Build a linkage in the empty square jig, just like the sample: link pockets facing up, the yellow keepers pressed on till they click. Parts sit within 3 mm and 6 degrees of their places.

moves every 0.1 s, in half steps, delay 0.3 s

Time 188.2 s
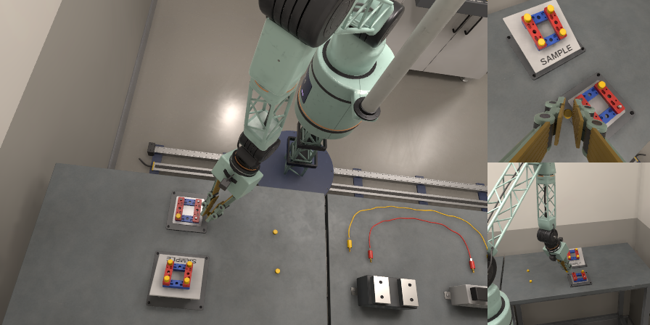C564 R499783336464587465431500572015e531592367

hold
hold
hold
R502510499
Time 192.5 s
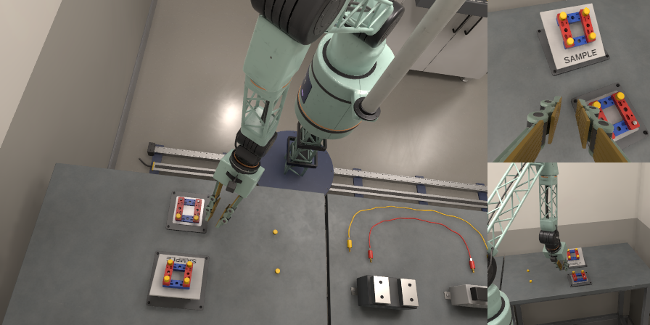C564 R510784333473586457414499551029e530593367

R610510490499458496500
R610512487499458496500
R604516489498460494500
R596522488498464494500
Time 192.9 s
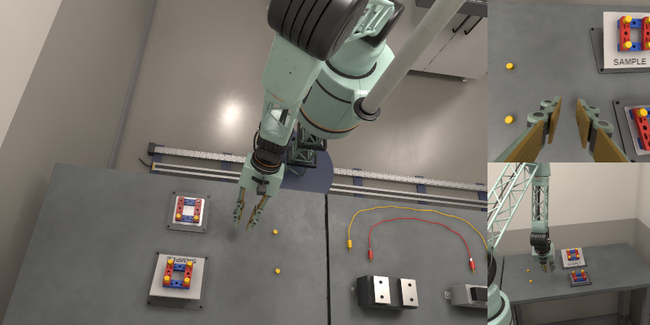C564 R533785330486586452403498525029e537594360

R567528492499474496500
R538530497499484496500
R516520498
R506508501
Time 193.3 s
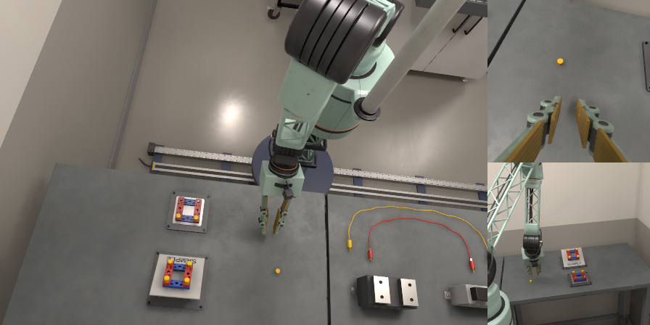C564 R555788327500586450400498497029e544599352

hold
hold
R500510500
R500518500
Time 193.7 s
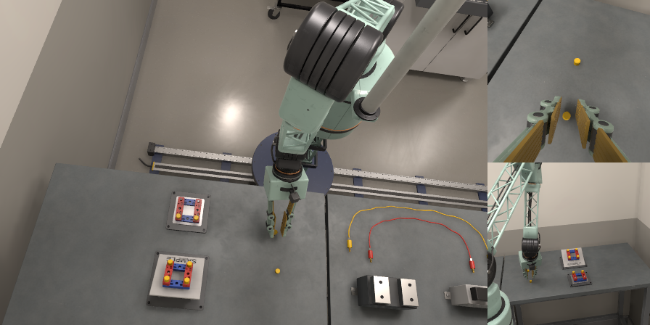C564 R560792327504586450400499491029e544603349

R500524500
R500522500
R500516500
R499510498
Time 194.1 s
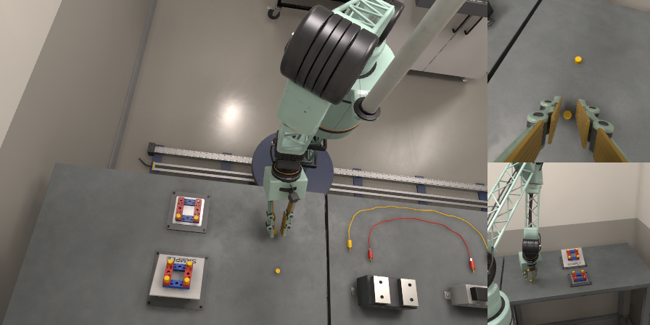C564 R560794327505586450400500490029e542606348

R500504500
hold
R500500500500500500471
R500500500
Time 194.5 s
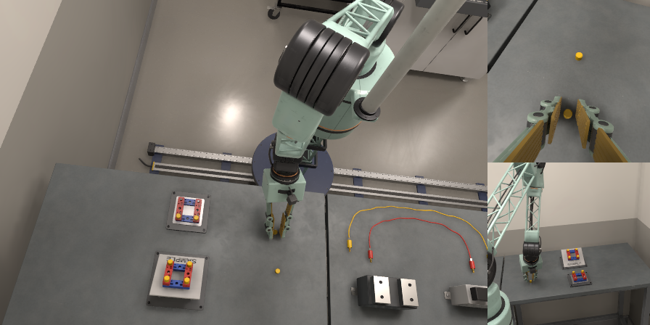C564 R560798327505586450400500490029e541610346

hold
hold
hold
hold
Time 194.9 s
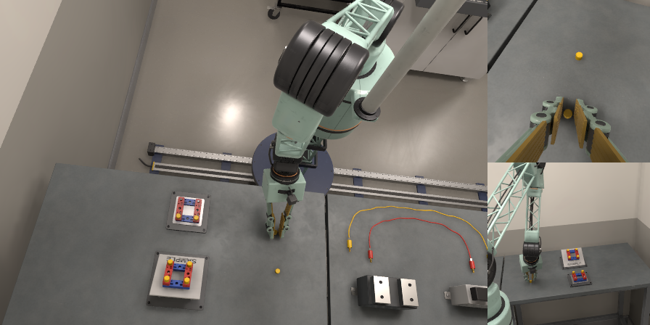C564 R560798327505586450400500490016e541610346

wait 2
R496478501
R485454504500504500500
R456444515500514500500
R426450521500526500500
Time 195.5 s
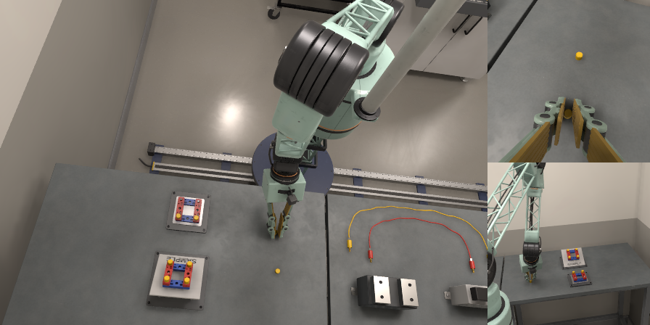C564 R560798327505586450400500490015e541610346

R405466527502532499500
R396478531501536502500
R390490530501538502500
R390494530502538503500
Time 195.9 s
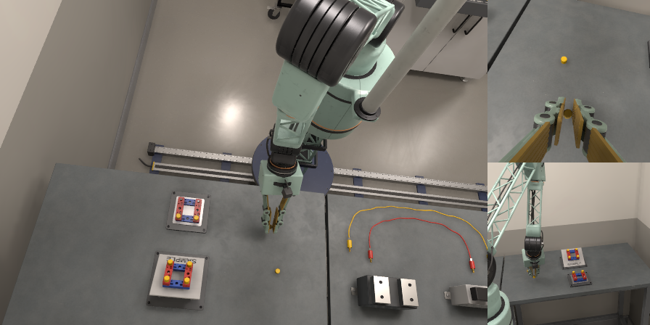C564 R551787330500586449400500501015e539599355

R390494530502538503500
R391494532501540504500
R390496530501540504500
R390496530502538503500
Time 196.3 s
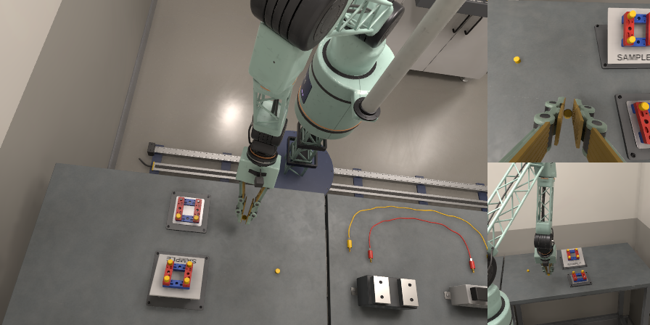C564 R528784336489586451403502526015e529594367

R391494532504538505500
R393494531504538505500
R396498528502538503500
R404502525502536503500
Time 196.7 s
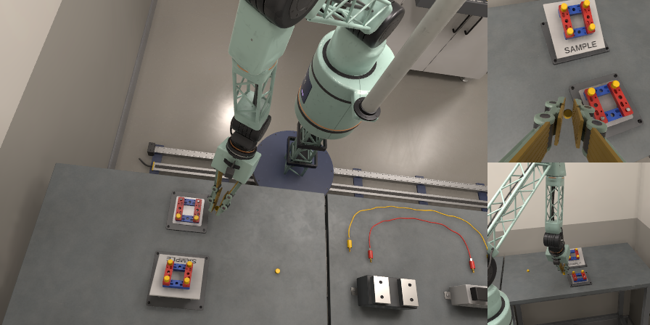C564 R505783343476586456414503551015e521592377

R429508519504526505500
R457514513504518505500
R479512506
hold
